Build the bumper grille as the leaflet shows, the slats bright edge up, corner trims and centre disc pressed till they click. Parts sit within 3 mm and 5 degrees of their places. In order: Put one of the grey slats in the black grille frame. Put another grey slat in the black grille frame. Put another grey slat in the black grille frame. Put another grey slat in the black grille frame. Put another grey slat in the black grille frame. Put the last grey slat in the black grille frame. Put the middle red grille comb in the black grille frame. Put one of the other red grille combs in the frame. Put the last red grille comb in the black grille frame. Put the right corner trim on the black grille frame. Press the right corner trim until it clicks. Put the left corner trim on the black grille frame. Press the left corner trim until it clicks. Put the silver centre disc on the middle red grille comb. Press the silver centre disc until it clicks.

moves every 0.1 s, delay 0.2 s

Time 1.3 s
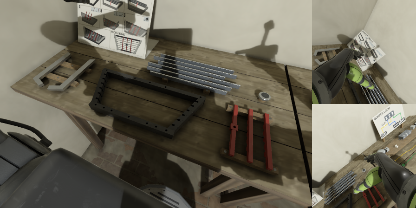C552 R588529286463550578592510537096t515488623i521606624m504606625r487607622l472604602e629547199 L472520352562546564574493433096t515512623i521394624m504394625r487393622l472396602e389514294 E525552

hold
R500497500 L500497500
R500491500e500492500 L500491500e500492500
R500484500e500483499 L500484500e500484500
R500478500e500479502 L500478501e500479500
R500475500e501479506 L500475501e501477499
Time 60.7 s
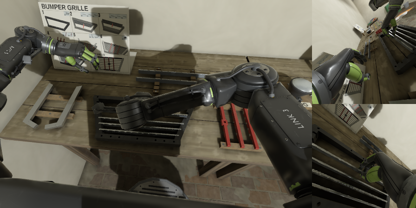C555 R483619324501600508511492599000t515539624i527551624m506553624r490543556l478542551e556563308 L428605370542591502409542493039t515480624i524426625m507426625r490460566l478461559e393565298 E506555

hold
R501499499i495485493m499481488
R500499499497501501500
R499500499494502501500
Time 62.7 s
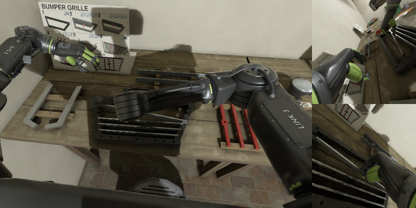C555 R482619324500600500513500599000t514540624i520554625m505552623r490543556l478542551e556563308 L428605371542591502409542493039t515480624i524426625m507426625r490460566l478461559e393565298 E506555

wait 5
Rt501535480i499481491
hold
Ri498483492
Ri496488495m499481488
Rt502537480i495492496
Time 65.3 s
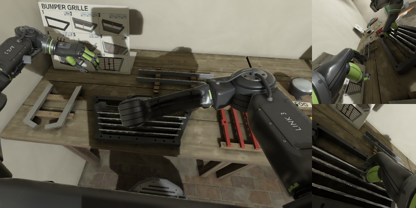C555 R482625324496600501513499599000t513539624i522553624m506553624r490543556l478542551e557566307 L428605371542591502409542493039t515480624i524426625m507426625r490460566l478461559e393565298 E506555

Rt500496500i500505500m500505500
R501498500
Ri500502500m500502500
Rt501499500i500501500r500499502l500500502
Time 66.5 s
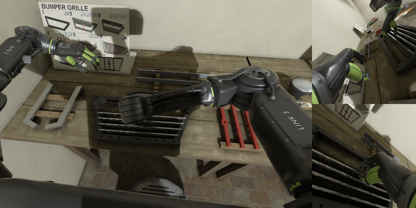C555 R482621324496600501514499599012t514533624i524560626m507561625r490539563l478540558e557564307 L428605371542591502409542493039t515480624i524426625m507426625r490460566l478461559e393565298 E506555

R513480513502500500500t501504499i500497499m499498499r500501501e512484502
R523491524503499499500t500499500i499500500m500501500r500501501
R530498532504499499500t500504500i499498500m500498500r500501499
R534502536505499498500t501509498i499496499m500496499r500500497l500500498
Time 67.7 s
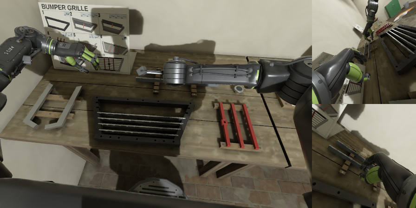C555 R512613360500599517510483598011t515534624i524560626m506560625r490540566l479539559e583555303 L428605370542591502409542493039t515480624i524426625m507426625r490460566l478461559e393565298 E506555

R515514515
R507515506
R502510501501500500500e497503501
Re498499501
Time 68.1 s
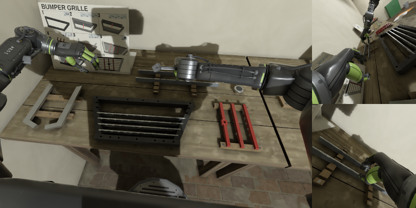C555 R522618372501598522508478597012t515533624i524560626m506560625r490540566l479539559e586559301 L428605370542591502409542493039t515480624i524426625m507426625r490460566l478461559e392565298 E506555

hold
hold
R500504500
R498509502
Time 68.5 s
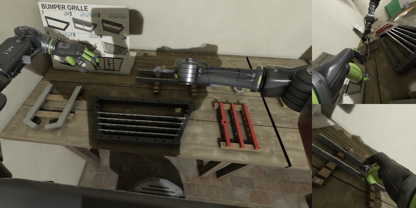C555 R522621373502597522508478597012t515533624i524560626m506560625r490540566l479539559e586559301 L428605370542591502409542493039t515480624i524426625m507426625r490460566l478461559e393565298 E506555

R498510503
R499510501
R500509500
R500508499
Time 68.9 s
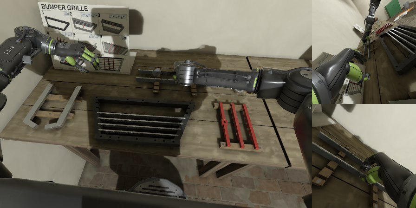C555 R522624374501598522508478597012t515533624i524560626m506560625r490540566l479539559e584561302 L428605370542591502409542493039t515480624i524426625m507426625r490460566l478461559e393565298 E506555

R501506499t500501500
Rt500502500
hold
Rt500503500
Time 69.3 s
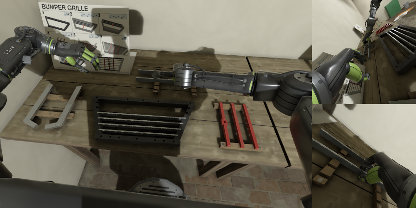C555 R521627374501597522508478597013t515532624i524560626m506560625r490540566l479539559e583564302 L428605371542591502409542493039t515480624i524426625m507426625r490460566l478461559e393565298 E506555

Rt500503500i500494500m500495500
Rt500502500
Ri500494500m500495500
Ri500494500m500494500
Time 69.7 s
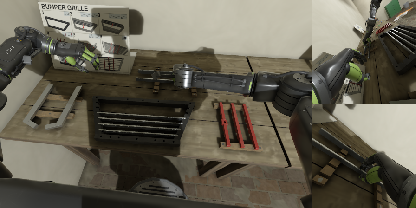C555 R521628374501598522508478597013t515532625i524559626m506559626r490540566l479539559e583564302 L428605371542591502409542493039t515480624i524426625m507426625r490460566l478461559e393565298 E506555

Rt500505499i500498500m500499500
Rt501515495i498495497m500496497r500500499l500500499
Rt503528489i497490494m499491494r500500497l500500498
Rt505540479i496485491m498485490l501500497
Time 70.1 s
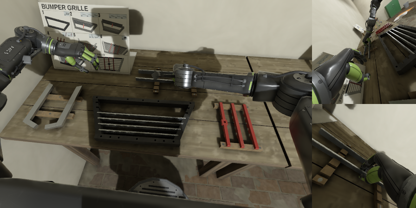C555 R521628374501598522508478597006t515532625i524552626m506553626r490540566l479539559e583564302 L428605371542591502409542493039t515480624i524426625m507426625r490460566l478461559e393565298 E506555

Rt506540478i496483491m498486491r500500497
Rr500500497l501501497
Rr500500497
R502495502r500500497l500500498
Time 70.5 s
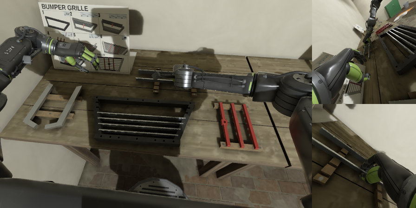C555 R521628374501598522508478597000t515536624i523550624m507550623r490540563l479539557e583564302 L428605371542591502409542493039t515480624i524426625m507426625r490460566l478461559e393565298 E506555

R502487502r500500497l500500498
R502478502
R501470501e503482502
R498469497t505538480r499501498l500501498
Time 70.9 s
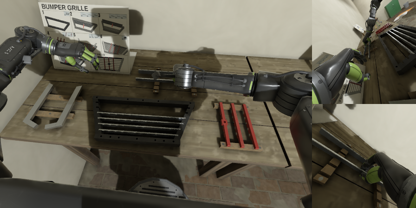C555 R521627374501598522508478597000t515536624i522550624m507550623r491540559l479539554e584563302 L428605371542591502409542493039t515480624i524426625m507426625r490460566l478461559e393565298 E506555

R491471490
R482479481499500500500
R472488472498499500500r500502499l500501499
R465496465497499501500e479499508
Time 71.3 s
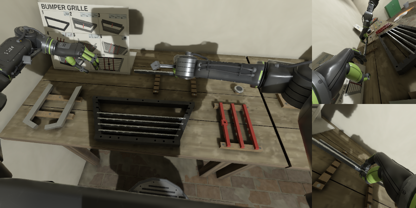C555 R520615373502597522508478597000t515537624i522550624m507550623r490541557l479540552e585556302 L428605370542591502409542493039t515480624i524426625m507426625r490460566l478461559e392565298 E506555

R461501461496500501500e474500509
R461500461496499500500
R461500461497499500500
R462500462497499501500
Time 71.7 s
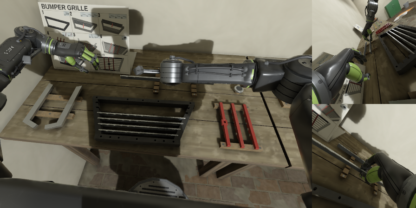C555 R505612358501598518508482598000t515537624i522550624m507550623r490542556l478541551e578555305 L428605370542591502409542493039t515480624i524426625m507426625r490460566l478461559e393565298 E506555

R465503465497499501500e468507504
R470507470497500500500e470506503
R482513480e479509501
R493517490e490512499
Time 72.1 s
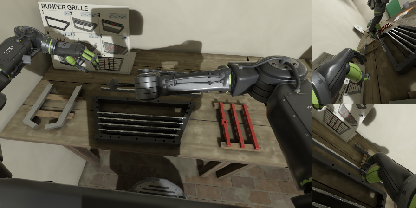C555 R489613342500599514506486599000t515537624i522550624m507550623r490542556l478541551e565558308 L428605370542591502409542493039t515480624i524426625m507426625r490460566l478461559e393565298 E506555

R499510496e496506499
R501502498500499501500
R501499499
R501499500500500500500
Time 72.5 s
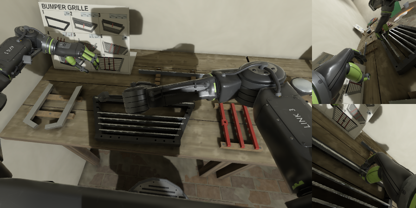C555 R484619336500599512506488599000t515537624i522550624m507550623r490542556l478541551e559562308 L428605371542591502409542493039t515480624i524426625m507426625r490460566l478461559e393565298 E506555

R500499499
hold
R500501499
R499503500499500501500
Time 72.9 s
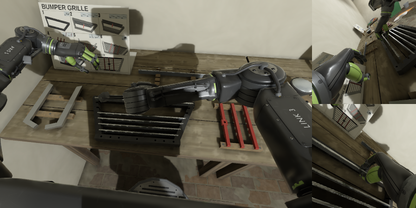C555 R483619336500599512506488599000t515537624i522550624m507550623r490542556l478541551e559562308 L428605370542591502409542493039t515480624i524426625m507426625r490460566l478461559e393565298 E506555

R499504500498500501500
R499504499498499501500
R499504499
R500503499499500500500
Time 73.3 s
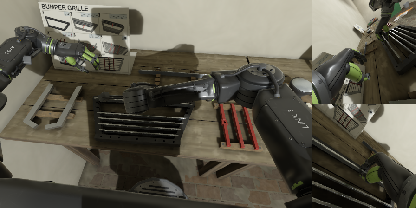C555 R483621337499599511506490599000t515537624i522550624m507550623r490542556l478541551e559563308 L428605370542591502409542493039t515480624i524426625m507426625r490460566l478461559e393565298 E506555

R500503499
R500503499
R501504499
R501504499
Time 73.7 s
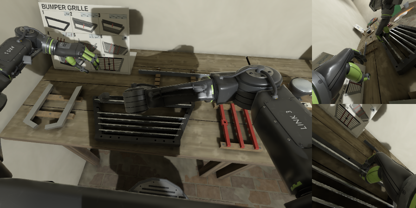C555 R482623337499600509505491599000t515537624i522550624m507550623r490542556l478541551e558564307 L428605370542591502409542493039t515480624i524426625m507426625r490460566l478461559e393566298 E506555

hold
hold
R501499499m497485491r500501500
hold
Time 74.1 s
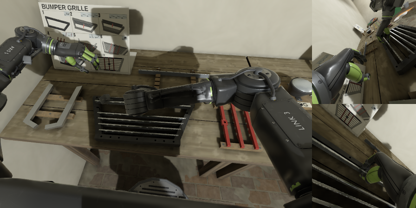C555 R482624337499600509505491599000t515537624i522550624m507550623r490542556l478541551e558565307 L428605370542591502409542493039t515480624i524426625m507426625r490460566l478461559e393565298 E506555

hold
R501501499499500501500
R501502498t503527488i498488494m498489494
Rt501509498i499496499m499497499
R501501497t500499500i500501500m500501500
R501501496t500497500i499503500m500504500
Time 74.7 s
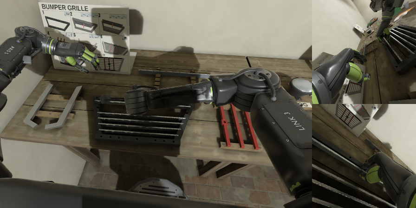C555 R482625337498600508505492600000t515536624i523550624m507550623r490543556l478541551e559566307 L428605371542591502409542493039t515480624i524426625m507426625r490460566l478461559e393565298 E506555

R501501496t500496499i500507500m501507500
Rt500496500i500508500m500509502r500500503l501498503
Rt500499500i500508500m500509503r500498506l500498505
Rm500509504r500499504l500499504
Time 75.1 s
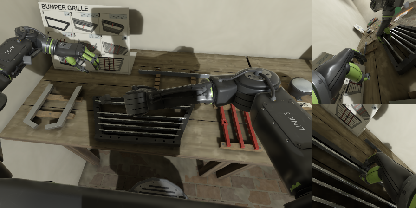C555 R482625336498600508506492600006t515533624i523555625m507553622r490543556l478541551e559566307 L428605371542591502409542493039t515480624i524426625m507426625r490460566l478461559e393566298 E506555

Ri501504501m499509503r500498505l500499505
Rm499509503r500498504
R502497500i501502501m499508503l501500503
R502491500i500500501r500500502
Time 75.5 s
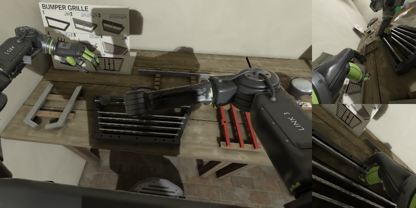C555 R482625336498600508505492600013t515532624i523561625m506559624r490541562l478539556e558566307 L428605371542591502409542493039t515480624i524426625m507426625r490460566l478461559e393566299 E506555

R502483500i500499500m500505502l500500501
R501476499i500498500m500500501l500500501e500485503
R501471499m501496499r500500501e501483503
R503470501t500501501i500498500m501494499e502482503
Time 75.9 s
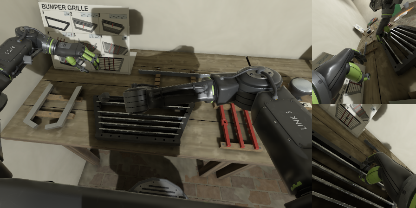C555 R482621336498600508506492600017t515532624i524562626m506566627r490540565l479539559e559564307 L428605371542591502409542493039t515480624i524426625m507426625r490460566l478461559e393565298 E506555

R511478512501500500500t500503499i499497499m500496498
R521490525502501499500t500501500i500499500m500498499
R528497535503501500500m500499500
R532502539503501500500
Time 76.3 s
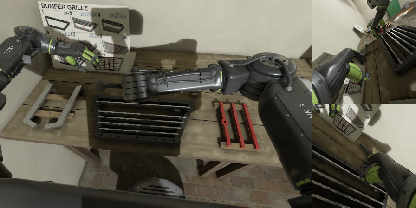C555 R484610338498600509505491599012t515533624i524560625m506561626r490540566l479539560e562556309 L428604371542591502409542493039t515480624i524426625m507426625r490460566l478461559e393565298 E506555

R533504540504501499500e520499496
R532503539504500499500e518498496
R532502539504501499500e516498496
R533504539504501499500
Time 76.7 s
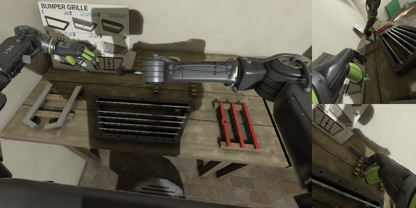C555 R497611356499599513507487599012t515533624i524560626m506560626r490540566l479539560e571556307 L428605370542591502409542493039t515480624i524426625m507426625r490460566l478461559e393565298 E506555

R533503540504501499500
R533503539504501500500
R530505535504501500500
R525509530503501500500e498505500
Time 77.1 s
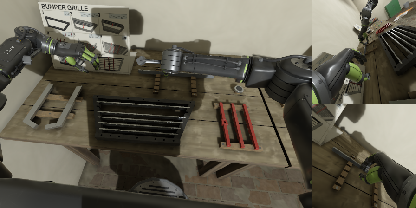C555 R510613374501598518508482598012t515533624i524560626m506560626r490540566l479539560e577556305 L428605370542591502409542493039t515480624i524426625m507426625r490460566l478461559e393565298 E506555

R516514519502500500500
R508516508
R503511501501500500500
R501503499
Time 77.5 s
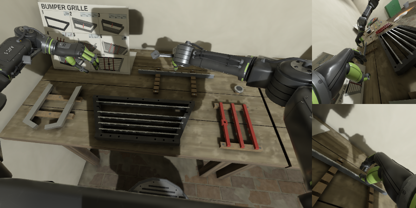C555 R521617388502598522509478597012t515533624i524560626m506560626r490540566l479539560e577559305 L428605370542591502409542493039t515480624i524426625m507426625r490460566l478461559e392565298 E506555

R500500498
hold
hold
hold
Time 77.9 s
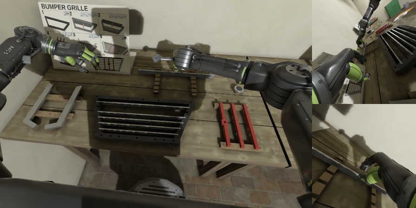C555 R521620389502597522509478597012t515533624i524560626m506560626r490540566l479539560e577561305 L428605370542591502409542493039t515480624i524426625m507426625r490460566l478461559e393565298 E506555

hold
R500498498
hold
R501498499
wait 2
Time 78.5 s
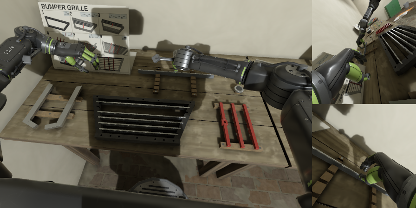C555 R521620388502597522509478597012t515533624i524560626m506560626r490540566l479539560e577561305 L428605370542591502409542493039t515480624i524426625m507426625r490460566l478461559e393565298 E506555

R502504498
R502509497
R502511497
R502510498
R501509498
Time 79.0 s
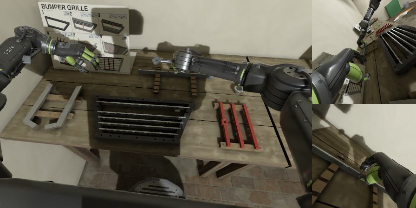C555 R521623388502597522509478597012t515533624i524560626m506560626r490540566l479539560e577562304 L428605370542591502409542493039t515480624i524426625m507426625r490460566l478461559e393565298 E506555

R501507498
R501504499
hold
Rt500501500
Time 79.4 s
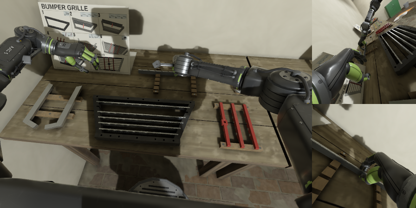C555 R522627388501597522509478597012t515533624i524560626m506560626r490540566l479539560e576565304 L428605370542591502409542493039t515480624i524426625m507426625r490460566l478461559e393565298 E506555

Rt500499500i500494500m500494500
hold
R501500499i500493499m500494499
Rt500501500i500497499m500499499
Rt501508498i499497498m500497498r500500499l500500499
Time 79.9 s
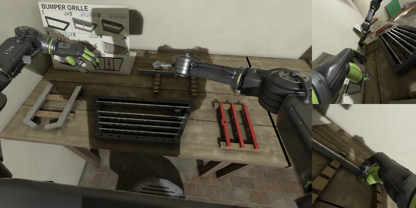C555 R522627388502597522509478597008t515532624i524555626m506555626r490540566l479539560e576565304 L428605370542591502409542493039t515480624i524426625m507426625r490460566l478461559e393565298 E506555

Ri499498499r500500498l500500498
Rt501508498
Rt501508498i499498499r500500498
Rt501509498i499497499m499498499r500501498l501501499
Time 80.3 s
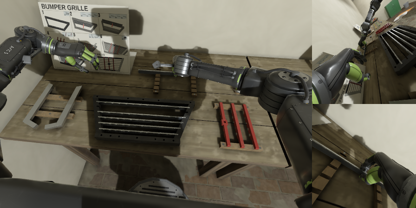C555 R521627388502597522509478597004t515534624i524552624m506552624r490540565l478539559e576565304 L428605370542591502409542493039t515480624i524426625m507426625r490460566l478461559e393565298 E506555

Rt501510497i499496499m499497499l501501498
Rt501511497m500497499
R501497500t501512496i499496498m500496498r500500499l500500499
R501490500t501514496i499495498m500496498
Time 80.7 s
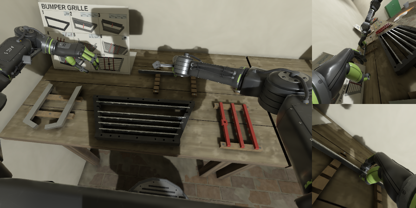C555 R521627388502597522509478597002t515534624i523551624m506552624r490541563l479540557e576565304 L428605370542591502409542493039t515480624i524426625m507426625r490460566l478461559e393565298 E506555

R501481500t501515495i499495498m500495498r500500499l500500499e500488503
R501473500t502516495i499494498e502483503
R499470497t502516494i498493497m499493497r499500499
R496471492t502517494i498492497
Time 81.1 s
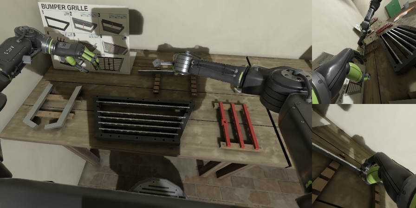C555 R522624388502597522509478597001t515535624i523551624m506552624r490541562l479540556e577563304 L428605370542591502409542493039t515480624i524426625m507426625r490460566l478461559e393565298 E506555

R492476486t502519493m499492496r500501499l500500499
R483486475499500500500
R475495464498499500500t502521492i498491496m499491496r500501499e495497502
R472499459497499500500t503522491i498490496e494498502
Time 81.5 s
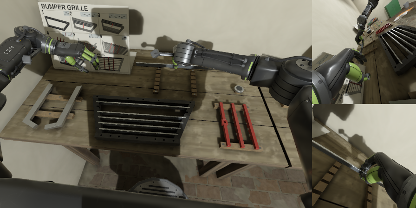C555 R520612385502597523509477597000t515535624i523550625m506551624r490541561l479540555e579556304 L428605370542591502409542493039t515480624i524426625m507426625r490460566l478461559e392565298 E506555

R472500458497500500500t503524491m499490495r500500499e490501503
R471501458497500501500t503525490i497489496l500501499e486502504
R471500458498499501500e485502504
R471500458498499500500t503527489i497488495m499489494r500500499e483503504
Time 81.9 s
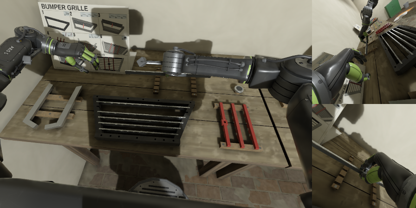C555 R508611368502598519508481598000t515535624i524550625m506551624r490542560l478540554e577556305 L428605370542591502409542493039t515480624i524426625m507426625r490460566l478461559e393565298 E506555

R471501457497500500500t503528488i497488494e479506504
R471500458497500500500t503529487i496488494m498488493e476506504
R472501459497499500500t504530486m497487492r500500499l501500499e474504504
R475504463t504531485i496488494
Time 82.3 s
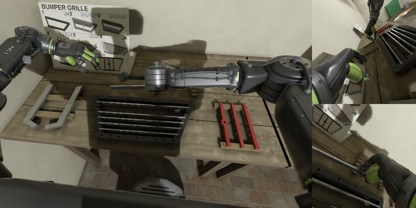C555 R495612350501599516507484598000t515535624i525549625m508551624r490542559l478541553e570558307 L428605370542591502409542493039t515480624i524426625m507426625r490460566l478461559e393565298 E506555

R480508469498500501500t505532485i497486493m497486492
R488513480t505532484i499484492r499501499
R496516491499500500500t504533483i499482491
R500510498t504534482i496485492m497486491
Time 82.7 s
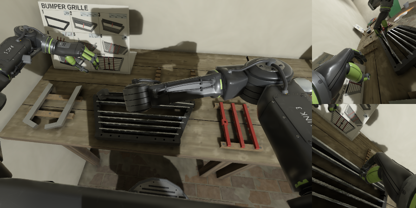C555 R484614333500599513507487599000t515536624i523550625m507550624r490542558l479541553e559562308 L428604371542591502409542493039t515480624i524426625m507426625r490460566l478461559e393565298 E506555

Rt504535482i497483491m497485491r500500499l500500499
hold
R501499498t504536481m497484490
Rt505537480r500501499
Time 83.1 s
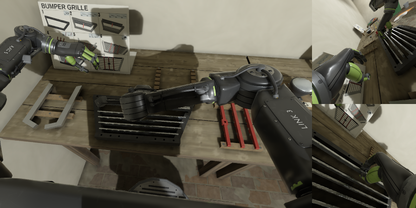C555 R483618332500599512507488599000t515536624i522550625m507550624r490542558l479541552e558563307 L428604371542591502409542493039t515480624i524426625m507426625r490460566l478461559e393565298 E506555

R500501499499499501500t505538479i496482491m498483489l500501499
R500503500498498501500
R500504500498498501500
R500504499
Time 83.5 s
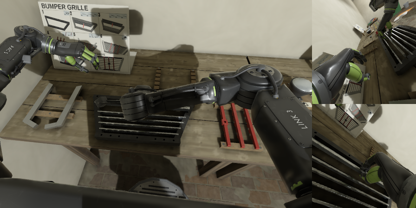C555 R483619332499599511506489599000t515536624i523550625m506550624r490543556l478541551e559564307 L428604371542591502409542493039t515480624i524426625m507426625r490460566l478461559e393565298 E506555

R501503499499500500500
R501503499
R501503499
R501504499
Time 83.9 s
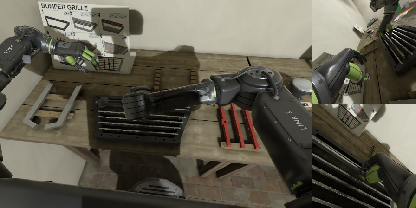C555 R483621332499600509505491600000t515537624i522550625m506550624r490543556l478542551e559565307 L428604371542591502409542493039t515480624i524426625m507426625r490460566l478461559e393565298 E506555

Re498499500
R501499499
hold
Rt504537480i496481490m499484490
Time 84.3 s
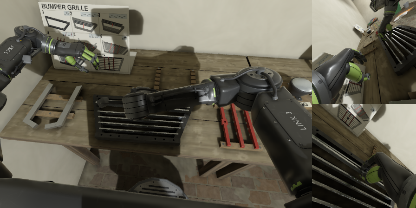C555 R482621332498600509505491599000t515537624i522550625m506550624r490543556l478542551e559565308 L428604371542591502409542493039t515480624i524426625m507426625r490460566l478461559e393565299 E506555

hold
hold
hold
R501496498i495482491
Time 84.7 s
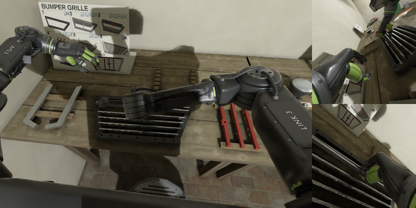C555 R483621332499600509505491600000t515536624i523550625m506550624r490543556l478542551e559564307 L428605371542591502409542493039t515480624i524426625m507426625r490460566l478461559e393565298 E506555

R501494498
hold
hold
hold
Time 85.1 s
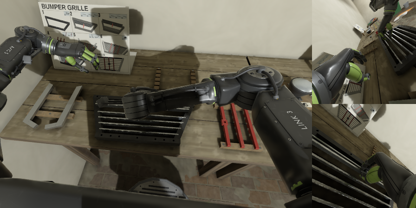C555 R483621331499600509505491600000t515536624i523550625m506550624r490543556l478542551e559564307 L428605371542591502409542493039t515480624i524426625m507426625r490460566l478461559e393565298 E506555

R501498499
hold
R501498498
hold
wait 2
